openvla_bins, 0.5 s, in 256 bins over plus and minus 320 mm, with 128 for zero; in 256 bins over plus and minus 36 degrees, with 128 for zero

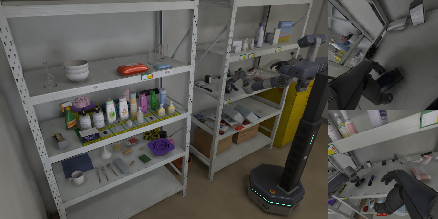R 1091 -399 2214, -74 67 6, -33 -45 83, 64, tips 15 7 124, 24 86 125, 6 86 125, -10 40 66, -22 39 60. L 659 -205 2349, -1 88 47, 100 4 -5, 64, tips 15 -7 124, 23 -86 125, 7 -87 125, -10 -40 66, -21 -39 60. Base. Camera 942, 0 -88 -47

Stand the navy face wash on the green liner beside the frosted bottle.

128 128 128 128 128 128 169 128 128 128 128 128 128 128 128 128 128 128 128 128 128 128 128 130 129 128 128 128 145 128 126 128 128 130 128 128 130 128 128 128 128 128 128 128 128 128 128
